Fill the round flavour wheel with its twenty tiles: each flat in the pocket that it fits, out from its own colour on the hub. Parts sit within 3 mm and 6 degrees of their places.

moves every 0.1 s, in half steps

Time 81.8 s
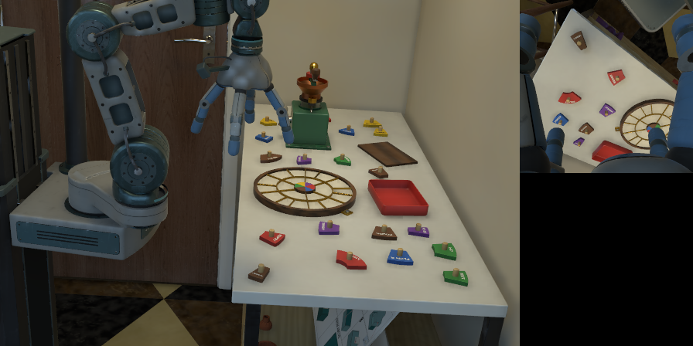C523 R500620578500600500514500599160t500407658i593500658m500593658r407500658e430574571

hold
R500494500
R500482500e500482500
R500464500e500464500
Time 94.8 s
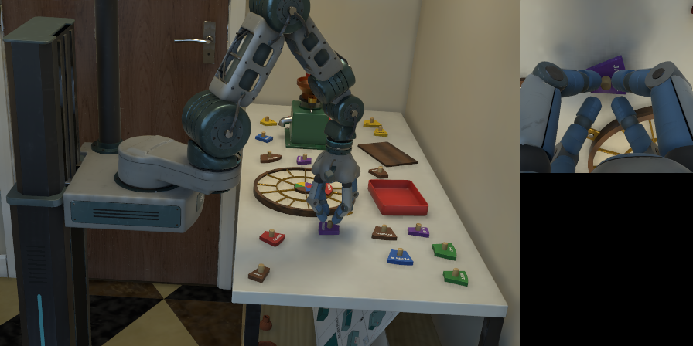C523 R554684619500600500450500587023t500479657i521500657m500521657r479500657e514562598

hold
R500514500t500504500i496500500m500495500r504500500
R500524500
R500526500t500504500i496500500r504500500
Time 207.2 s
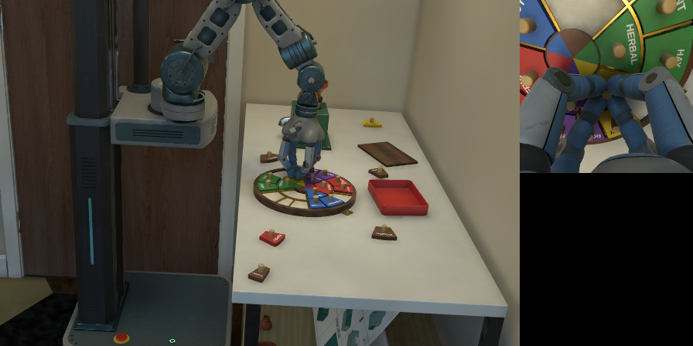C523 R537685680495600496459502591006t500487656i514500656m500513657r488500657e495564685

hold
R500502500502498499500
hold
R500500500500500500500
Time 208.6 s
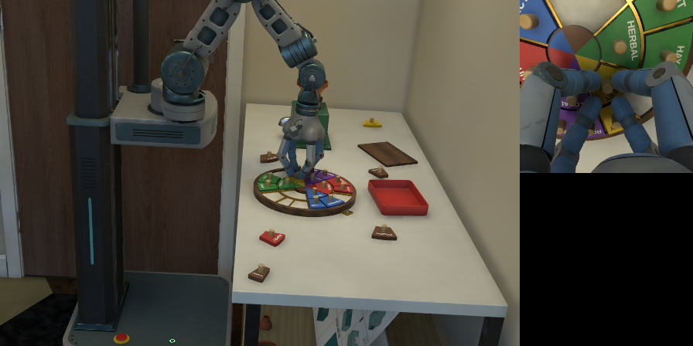C523 R537684681495600496459501591022t500479657i521500657m500521657r480500657e494564685

R531464547
R550462572501500497500
R563466594
R571474606
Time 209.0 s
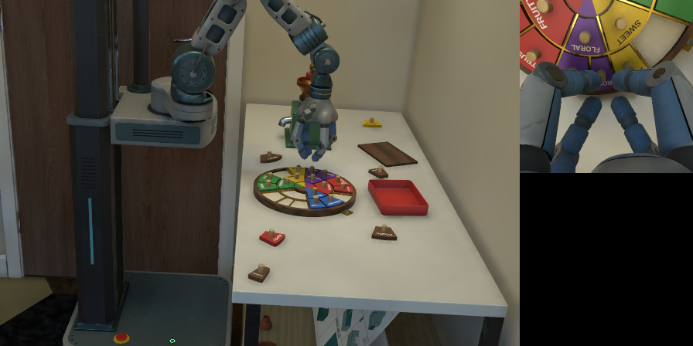C523 R548676697496600497459501591022t500479657i521500657m500521657r479500657e496562691

R573482611501502497500i500500501r500500501
R573486613
R571490614501502497500e553524555
R571494614501500497500
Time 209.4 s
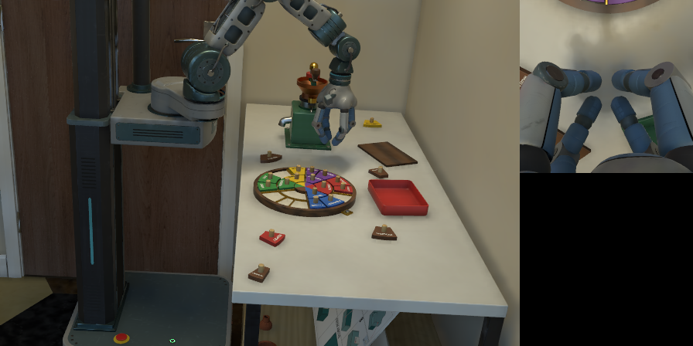C523 R564673720497600497460501592022t500480657i521500658m500521657r479500658e508565703

R567498615501500496500
R566500616503500495500
R566502616
R564504616503502495500
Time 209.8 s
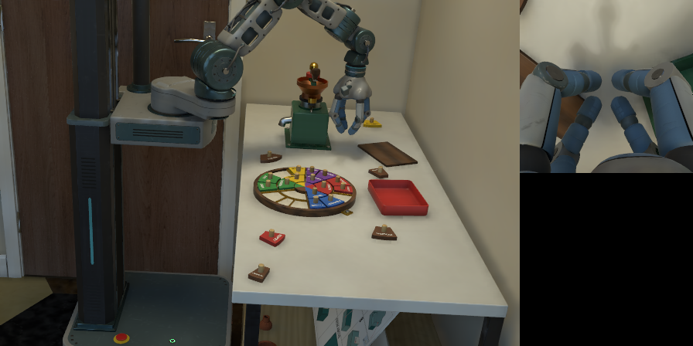C523 R576673741499600498460501592022t500480657i521500658m500521657r479500658e520571717

R560508619
R559508620503500495500
R556510619503500495500
R554510619
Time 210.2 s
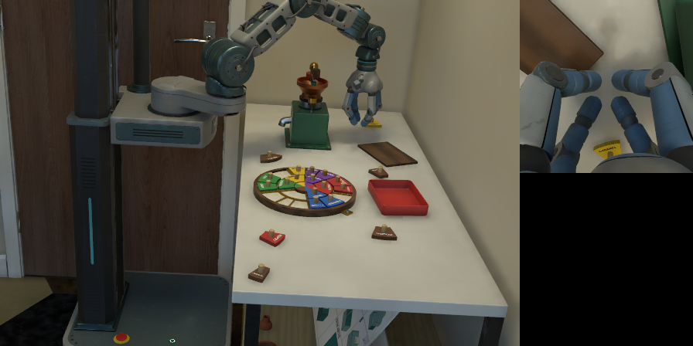C523 R590675769502600499461501592022t500480657i521500658m500521657r479500658e531580733

R550512620501500496500e540560586
R548514621502500493500
R544516620
R541516619503502495500
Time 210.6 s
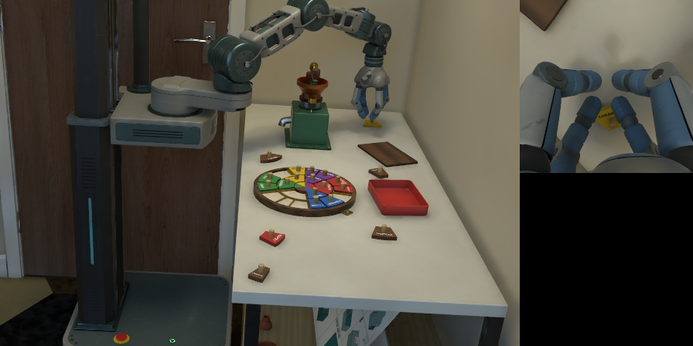C523 R600678794504600500461501592022t500480657i521500658m500521657r479500658e539592752

R534520609503502495500
R527520592
R518516565501500496500
R512514544
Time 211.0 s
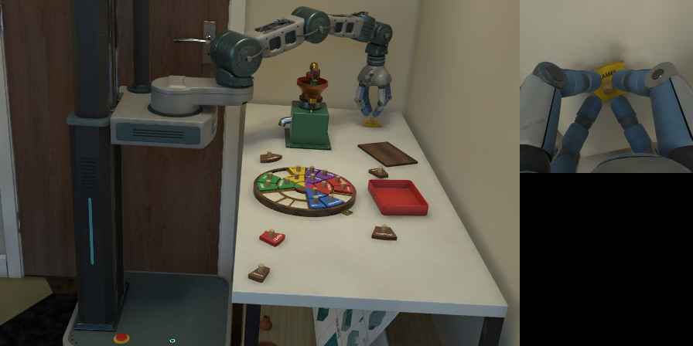C523 R605682812506600501462502592022t500480657i521500658m500521657r479500658e542605769

R505512524
R504510511
hold
R503502501
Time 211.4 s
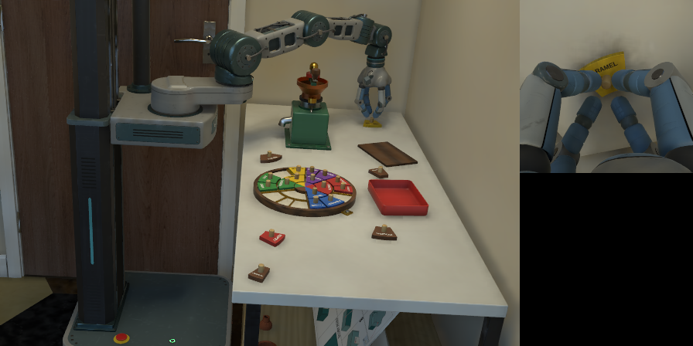C523 R606683814507600501462502592022t500480657i521500658m500521657r479500658e543608773

R500500500
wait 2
R501512497t500504501i494500500m500496501r506500500
R501526497
R502528499t500505500i494500500m500495500r506500500
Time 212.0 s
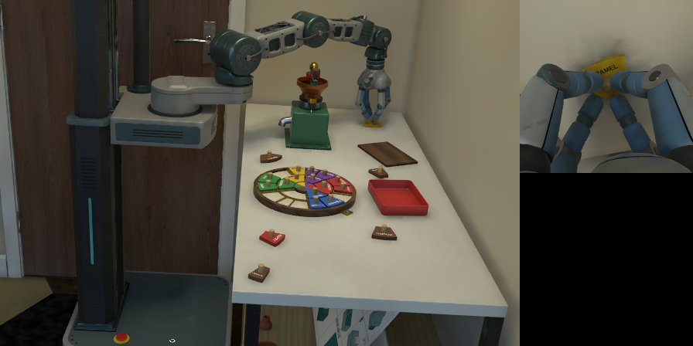C523 R606686814507600501462502592017t500482658i518500658m500518658r483500658e543609773

R500520500t500506500i494500500m500494500r506500500
Rt500506500i494500500m500494500r506500500
Rt500501500i499500500m500494500r501500500
R500504500t500503498i495500497m500495497r506500497
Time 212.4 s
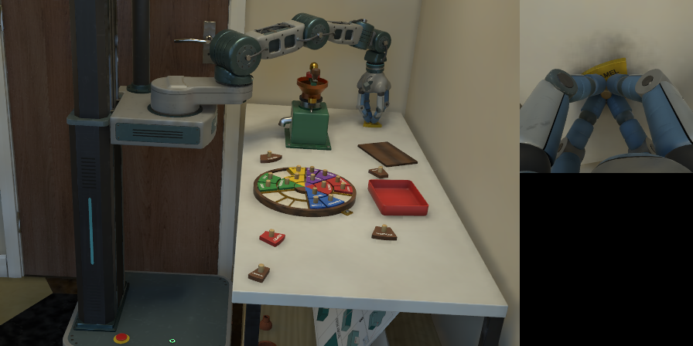C523 R606688814507600501462502592009t500486659i514500659m500514659r486500659e543610773

R500502500t500508495i488500493m500489493r513500493
R502490493500502500500t500513493i481500489m500483489r519500489
R505476482500504500500t500513493i481500489m500482489r520500488
R507464450502514499500
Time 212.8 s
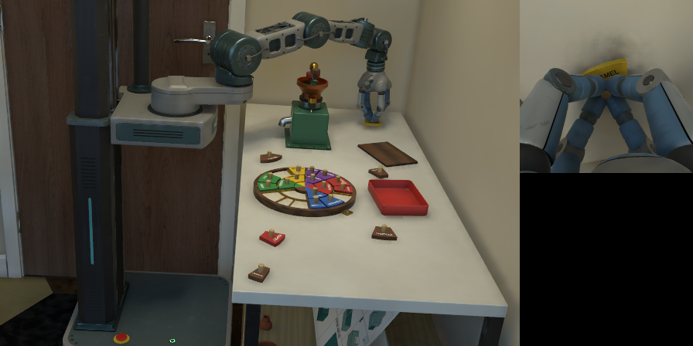C523 R606686813507600501463502593007t500487657i513500658m500513657r487500658e543608772

R507462416500522500500e501454430
R505466387500532500500e498444413
R495474376501538502500e494442406
R483480373501542502500
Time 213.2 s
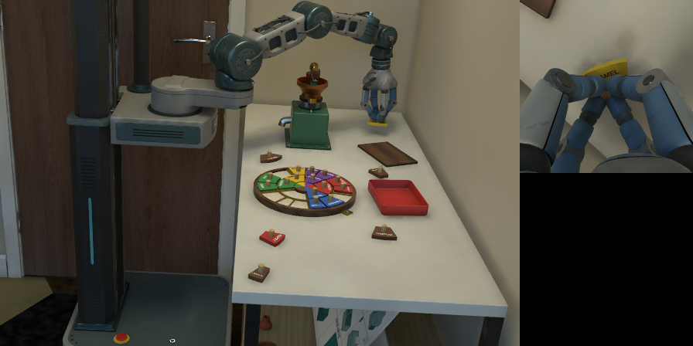C523 R607679792507600500484502599006t500487657i513500657m500513657r487500658e542597755

R475484372500544500500
R465488375500548500500
R455490378501550502500
R448492380501552502500
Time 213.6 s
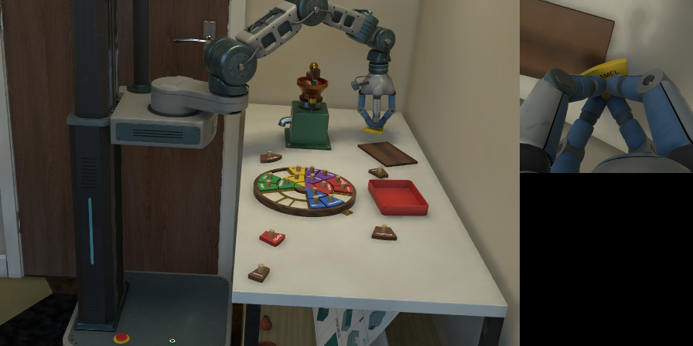C523 R601677769508600498513501599006t500487657i513500657m500513657r487500658e536584736

R443492384499552503500
R436494388499554503500
R431494392501556502500
R425496394501558502500
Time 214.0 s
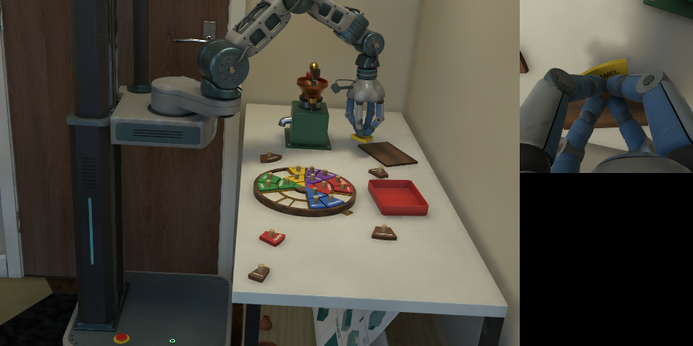C523 R588676745506600496549501587006t500487657i513500657m500513657r487500658e525574721

R420496397499558503500e442468434
R416496405499560503500
R414496405501562502500
R411498410501564502500
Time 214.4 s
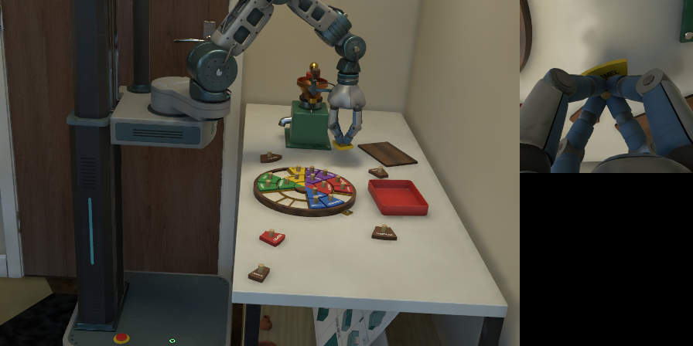C523 R569675722503600494584501554006t500487657i513500657m500513657r487500658e512567707

R408500414501566502500
R405502419501566502500
R404504421501568502500
R405506425499572503500
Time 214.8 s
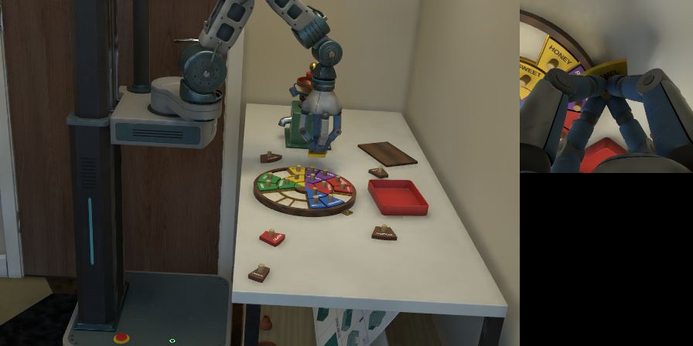C523 R552675706500600494599500515006t500487657i513500657m500513657r487500658e498561697

R407508431499574503500
R416514438501570502500
R429518449501564502500
R451522465501550502500
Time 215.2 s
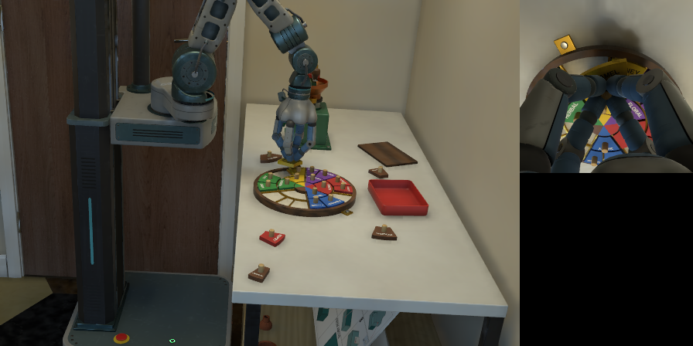C523 R531678691496600495591501459006t500487657i513500657m500513657r487500658e487558691

R471522480501534502500
R484518490500518500500
R494514495500508500500
R499508498
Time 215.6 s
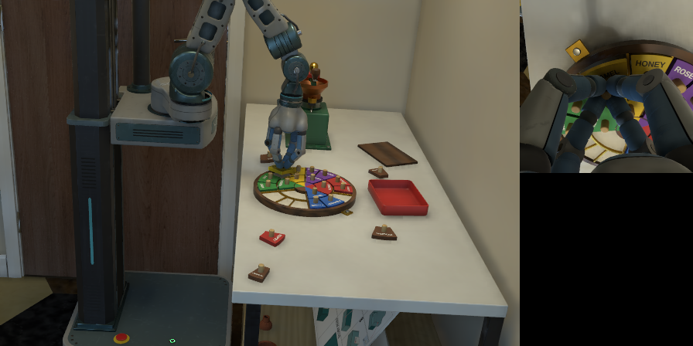C523 R527682689495600496583502444006t500487657i513500657m500513657r487500658e488558689

hold
hold
hold
R501504502498498501500
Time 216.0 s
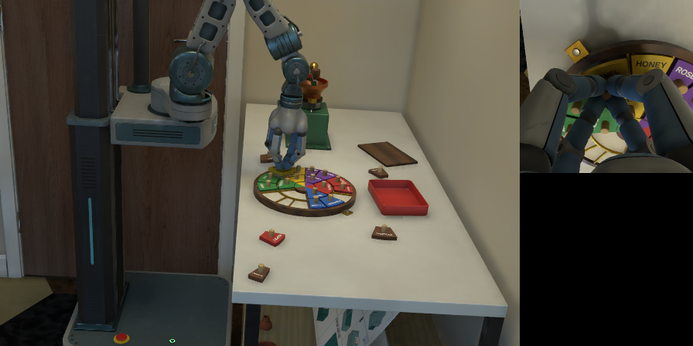C523 R527682688495600496583502444006t500487657i513500657m500513657r487500658e488559689

R501510502
R501514502
R501514502500498500500
R500510500
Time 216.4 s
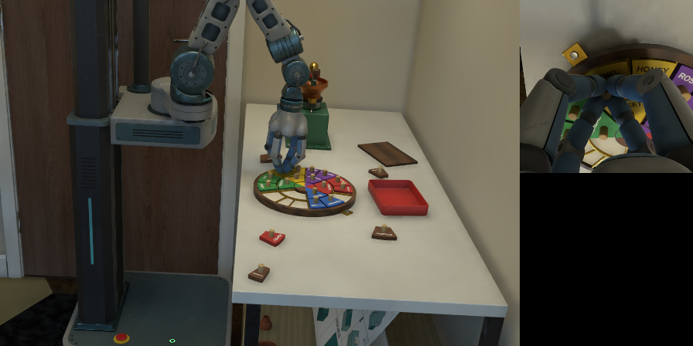C523 R527685689495600495584502446006t500487657i513500657m500513657r487500658e491559690

R500508500
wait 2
R500502500t500509496i486499493m500487493r515499492
Rt500503499i495500498m500495498r505500498
R500500500t500499500i501500500m500501500r499500500
Rt500497500i503500500m500503500r497500500
